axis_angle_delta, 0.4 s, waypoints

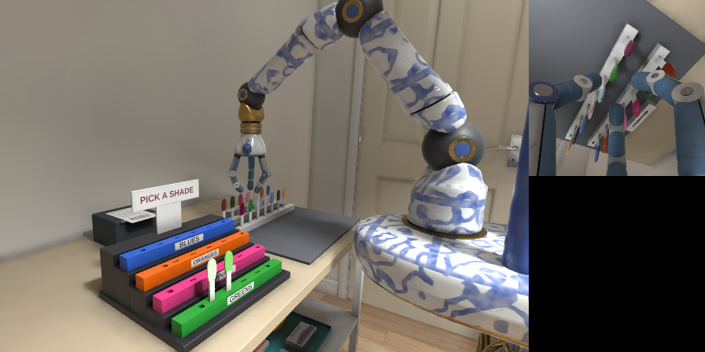R 539 45 133, 0 1 -100, 100 0 0, 36, tips 0 -26 147, 22 13 147, -23 13 147. Base. Camera 28 758 325, 53 -83 -18, -84 -55 3

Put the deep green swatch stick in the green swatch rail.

position: 0.3 -0.4 -1.7; rotation: -0.55 -0.81 -0.19 0.4; gripper: 3.6; thumb: 0.0 0.0 0.0; index: 0.0 0.0 0.0; middle: 0.1 0.0 0.0
base: 0.0 0.0 0.0
